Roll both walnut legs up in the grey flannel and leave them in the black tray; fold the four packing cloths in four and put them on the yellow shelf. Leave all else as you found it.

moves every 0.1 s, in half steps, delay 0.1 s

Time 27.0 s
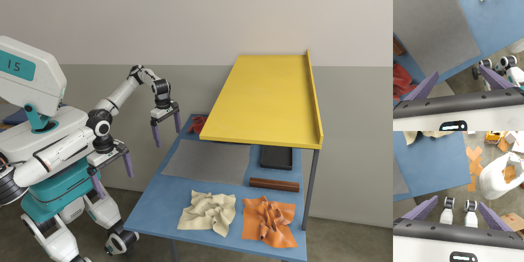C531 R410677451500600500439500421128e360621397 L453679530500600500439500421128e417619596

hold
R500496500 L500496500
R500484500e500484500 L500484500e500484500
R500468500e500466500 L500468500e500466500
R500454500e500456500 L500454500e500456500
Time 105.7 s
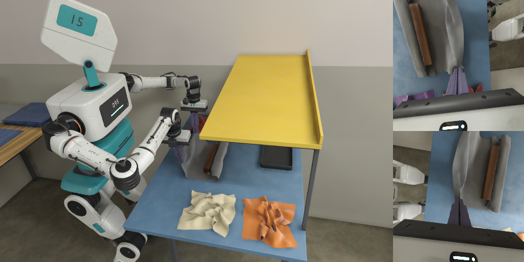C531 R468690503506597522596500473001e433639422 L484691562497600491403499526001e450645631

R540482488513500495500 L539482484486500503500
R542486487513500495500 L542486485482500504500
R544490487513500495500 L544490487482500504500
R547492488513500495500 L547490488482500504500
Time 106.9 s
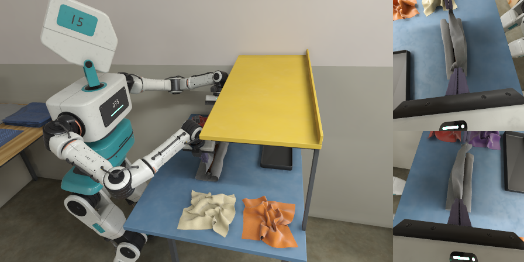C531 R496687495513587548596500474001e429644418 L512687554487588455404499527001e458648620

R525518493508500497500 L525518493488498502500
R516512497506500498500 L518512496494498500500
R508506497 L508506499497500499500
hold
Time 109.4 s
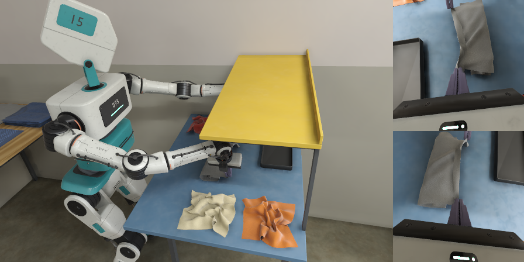C531 R519702489512589544596500473001e439642438 L536702548488589456404500526001e471645595

R502508499 L500508500
hold
R499500498 L500500500
hold
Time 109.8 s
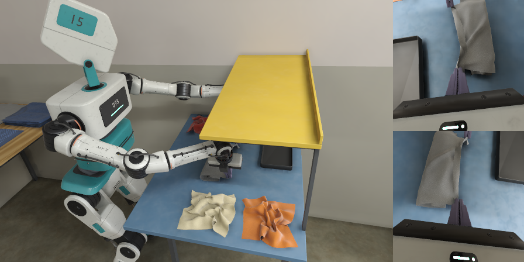C531 R520704489512590542596500473001e439642440 L536704548489590458403500526001e471646595

R500500500500500500517 L500500500500502500517
L500500500
hold
hold
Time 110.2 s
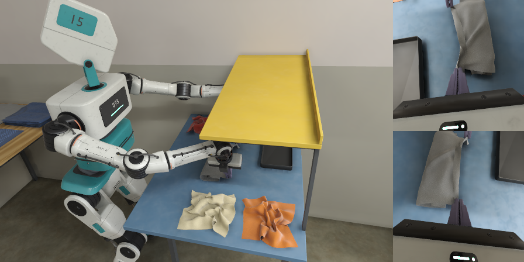C531 R520704489512590542596500473001e439642439 L536704548489590458404500527001e471645594

hold
hold
hold
hold
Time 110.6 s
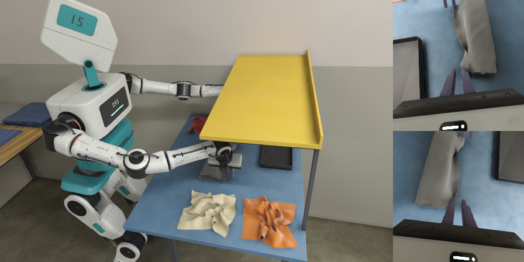C531 R520704489512590542596500473018e439642439 L536704548489590458404500526018e471645594

L500500500500498500500
R504500499503506501500 L504500499498494501500
R509500497503512501500 L508500499498490501500
R513500495502518499500 L514500497498484501500
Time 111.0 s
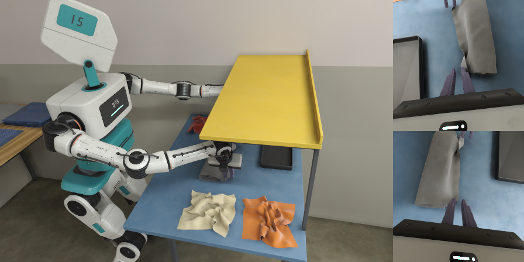C531 R520704489512590542596500473018e439642439 L536704548489590458403500525018e471646595

R517498494502522499500 L518498496498478501500
R519496493502524499500 L517496494498474501500
R518492496504524499500 L517492494496474499500
R517480494505524496500 L518478496494476500500
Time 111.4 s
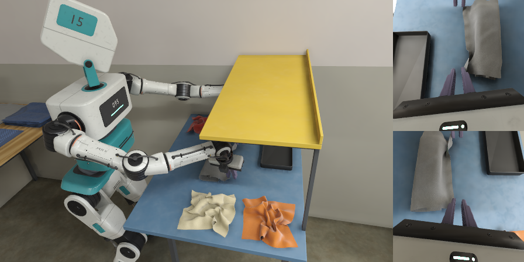C531 R523704487518589542591501459018e439643438 L539704547494589455401500512018e470647596

R516468492505524496518 L518466496494478500540
R512464492505522496500e495488472 L513464493494482500540
R505470490503520497500 L504474494494488500540e496496518
R489478487503520497500 L489484493496500499540
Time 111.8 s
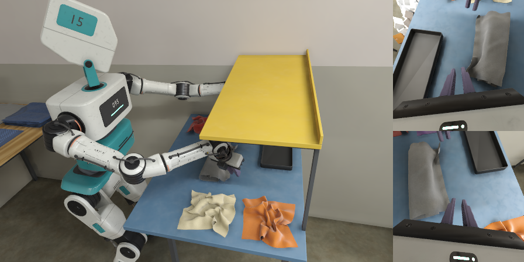C531 R527698486528587540581500442031e437642433 L543698546503587451400500493018e469647599

R471484483504520499500 L473490488496510499540
R454488478502520499500 L456494484496516501540
R443490476502520499500 L448496480496518501540
R433492473502520499500 L443496477496516499529
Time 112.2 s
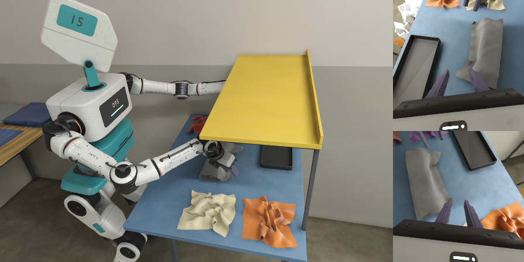C531 R521694482536586537571500430036e431643421 L538695544501585448400499497070e467648603

R430492469502520499500 L443496477496516499500
R431492473502520499500 L447498476496516501500
R436492476503518501500 L454500478498514501500
R441492478501516504500 L459500478500512500500
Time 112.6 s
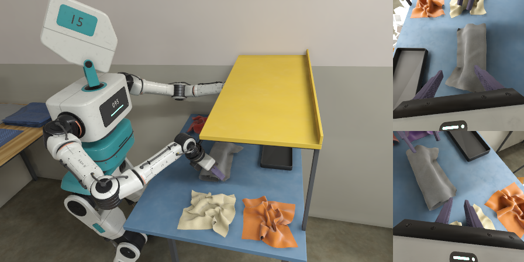C531 R506692476543585531559500419036e420645408 L526694539495584446400500509099e463652608

R441492478498516505500e470486470 L464500481503510501500
R442490480498516505500 L466502480503510501500
R442490480498514505500 L467502480503510501500
R441492483498514505500 L467500480503508501500
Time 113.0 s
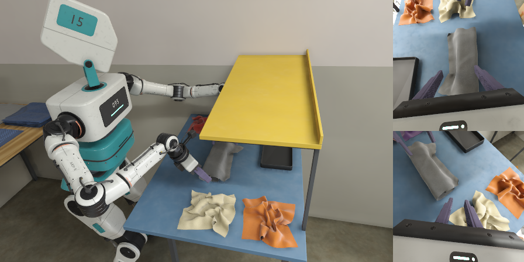C531 R494690471545586525548500412036e412643400 L518695534491585448402500517099e462654609

R443492482498516505500 L469500479502508499500
R447492482499514504500 L474502481502508499500
R452492485499512504500 L479502482502508499500
R464494489499510504500 L485502486502506499500
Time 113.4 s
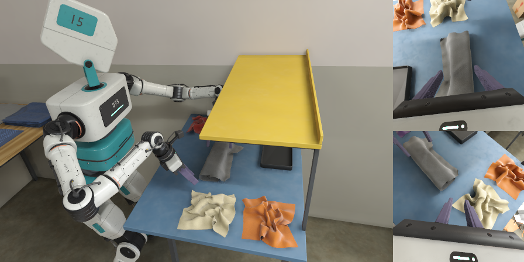C531 R481688467545587519538500408036e405642396 L511695530488586450403500523099e462655609

R477496495499506503500 L490502491
R489498498 L494502496
hold
hold
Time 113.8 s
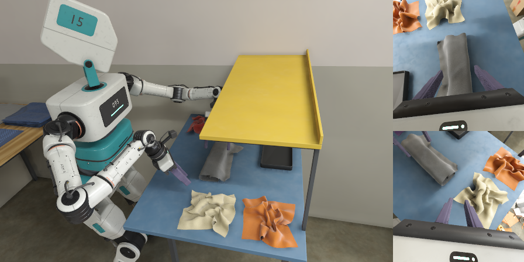C531 R475687466545588516533500406036e403641394 L509695528487586451403500526099e462655608

hold
L499500498506500500500
L498502494510500499500
L497502491515502495500
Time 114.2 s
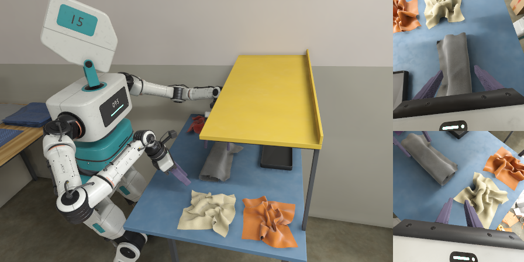C531 R475687466545588516534500406036e403641394 L508695527487588454403499526099e462655607

L496504489519502493500
L494506489521500495500
L495508491523500494500
L497512491521502495500
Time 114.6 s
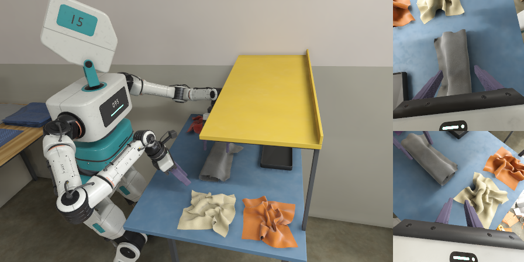C531 R475687466545588516534500406036e403641394 L508696525490593465404500526099e465653603

L497514492520500495500
L498522494520500495500
L498528494517500494500
L499532496517500494500
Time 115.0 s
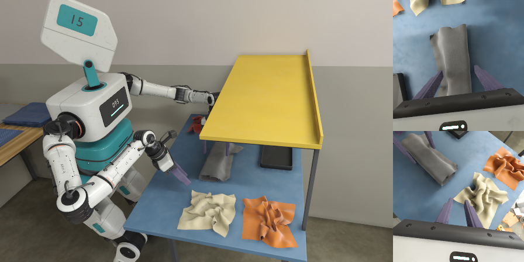C531 R475687466545588516534500406036e403641394 L507700524494598481404500527099e468652596

L499532498516500497500
L500524500512500498500
L500516500506500498500
L500508500
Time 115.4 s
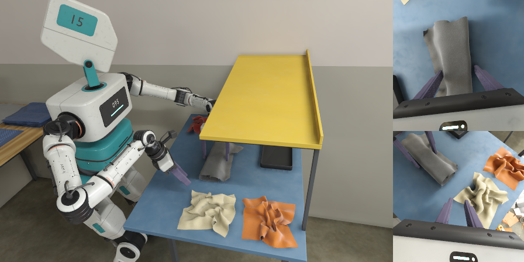C531 R475687466545588516534500406036e403641394 L507706523496600491404499527099e469653591

L499504498502500499500
hold
L500500500500500500500
L501500502500500500460
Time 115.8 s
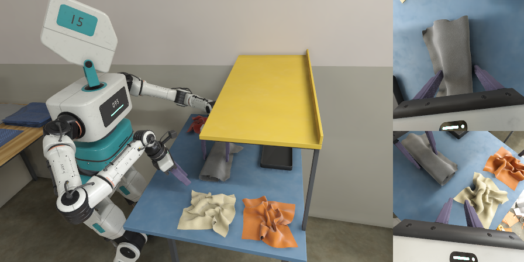C531 R475687466545588516534500406036e403641394 L507707523497600492404499527099e469653591

L500500500500500500460
L500500500500500500460
hold
L500500500500500500460
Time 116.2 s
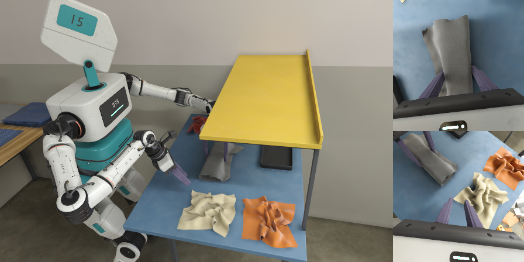C531 R475687466545588516534500406036e403641394 L507707523497600492404500527072e469653591

L500500500500500500490
L500500500500500500490
L500500500500500500490
hold
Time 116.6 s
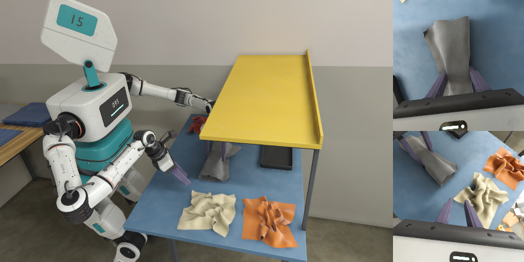C531 R475687466545588516534500406036e403641394 L507707523497600492404499527063e469653591

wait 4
L500496500499500496500
L502492499497500491500
L504484499495500487500e496494525
L506478500494500483500
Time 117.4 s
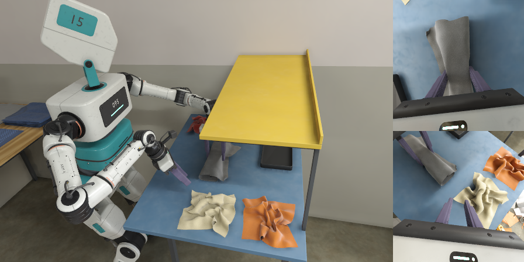C531 R475687466545588516534500406036e403641394 L507706523502600491404504527063e468653592

L510470499493500479500
L515464499492500477500
L523462498492500477500
L529466498494500477500
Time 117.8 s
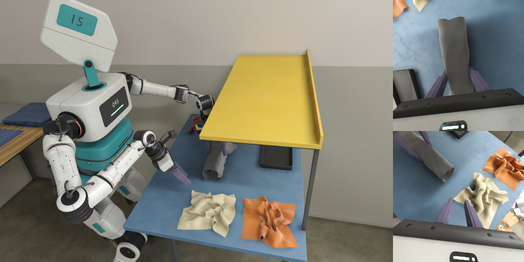C531 R475687466545588516534500406036e403641394 L509701523516598486405519526063e467652598

L534474501494500477500
L537484504495500480500
L545492508495500485500
L554494509495500487500
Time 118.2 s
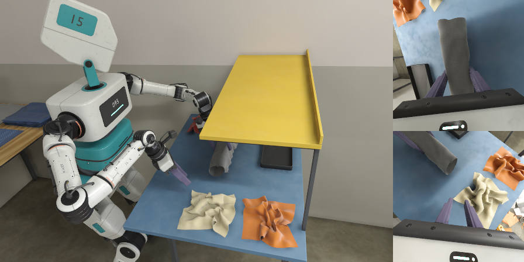C531 R475687466545588516534500406036e403641394 L517695523533593482410537525063e466651602

L559496511495500487500
L563494512497500486500
L563494512497500486500
L562494508498500488500
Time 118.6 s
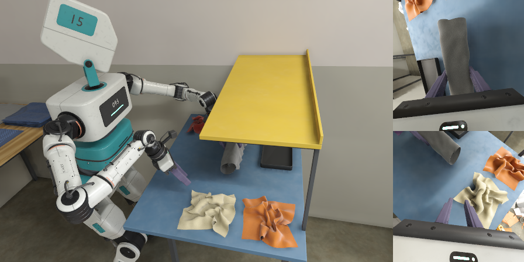C531 R475687466545588516534500406036e403641394 L531694526541589479414546524063e466651603

L558498509497500492500
L554498509
L553500507499500496500
L553500507
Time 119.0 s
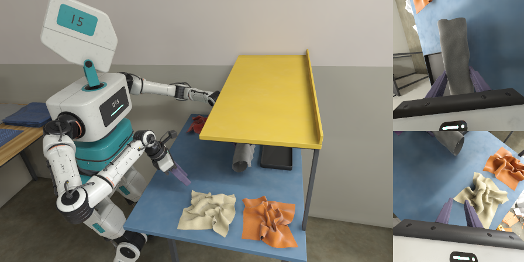C531 R475687466545588516534500406036e403641394 L543694528545586478416550523063e467650601

L549500508
L542500506499500498500
L531500504
L522500501
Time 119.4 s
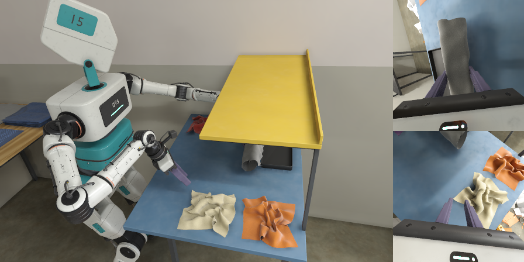C531 R475687466545588516534500406036e403641394 L553695529546586478417551523063e469648597

L511500502
hold
hold
hold
hold
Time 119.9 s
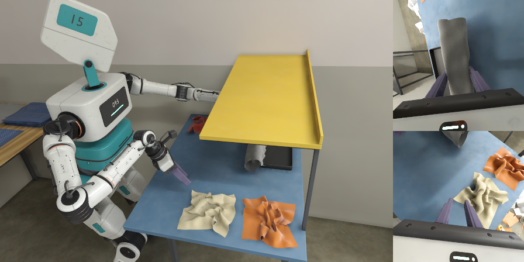C531 R475687466545588516534500406036e403641394 L556695529547586477417551523063e470648595

L499498498e496514495
Le492530484
Le488538479
Le488536477
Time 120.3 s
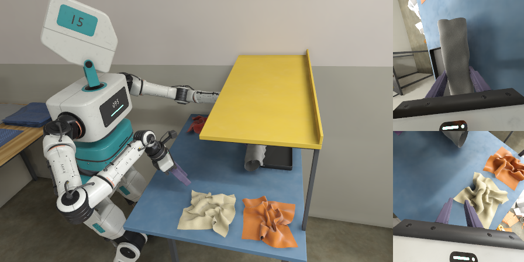C531 R475687466545588516534500406036e403641394 L556695529546586477417551523063e469651593

L500498500501500497500e487536475
L500498500e488534470
Le486534467
Le490524472
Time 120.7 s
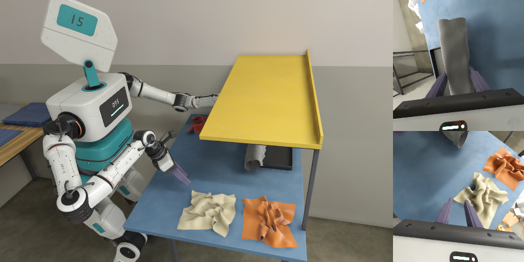C531 R475687466545588516534500406036e403641394 L556695529547585478418552523063e466659588

hold
hold
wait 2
L499498503
L499498504 B500500499
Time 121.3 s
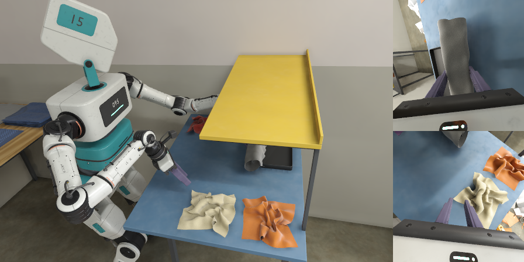C531 R475687466545588516534500406036e403641394 L556695529547585478418552523063e465662584

R497500499 B500500497
R497500497500502500500 L499498504500498500500 B500500496
R496500495 L500498506 B500500495
L500498511 B500500494
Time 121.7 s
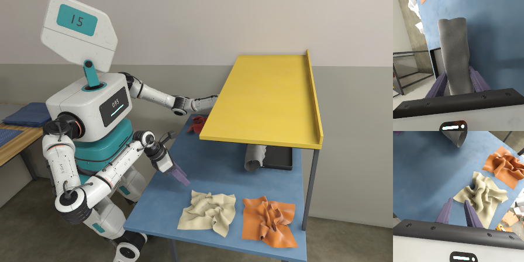C531 R475687465545588516532500405036e402641394 L556695528547585478418552523063e465662584

R499500496 L498498513498498501500 B500500492
R498500494500502500500 L499498515 B500500491
R496500495 L498498518500496500500 B500500490
R497500497 L499498522 B500500489
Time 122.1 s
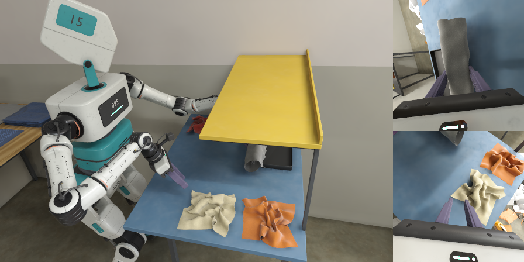C531 R473687461545588514529500404036e398641393 L556695527547585477418552524063e466662584

R499500496 L498500526500496500500 B500500488
R499500496 L500500530500496500500 B500500486
R496500495500502500500 L498498530500496500500 B500500485
L497498533500494500500 B500500484
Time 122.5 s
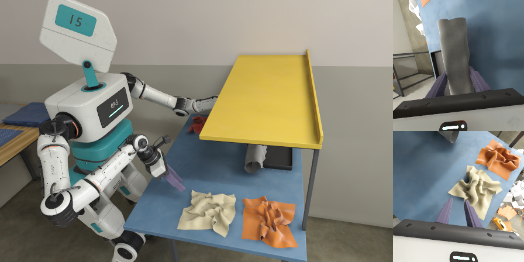C531 R470687457546588512525500403036e392641391 L556695526547585476418552524063e468663584

R497500497 L498498537500494500500 B500500484
L499498540500494500500 B500500483
R497500497 L498498543500494500500 B500500482
R497500497500502500500 L498500543500494500500 B500500481
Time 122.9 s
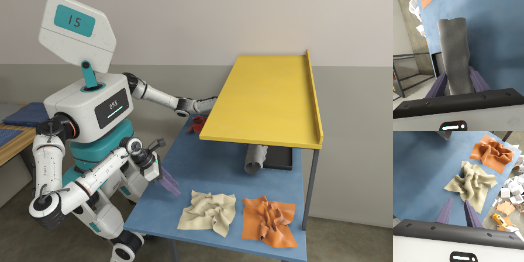C531 R467687452547588510520500402036e385641390 L556695524547585476418552525063e469664584

L499498547500492500500 B500500480
R499500496 L498498549500492500500 B500500479
R497500497 L498498549500492500500 B500500478
L499498551500492500500 B500500478
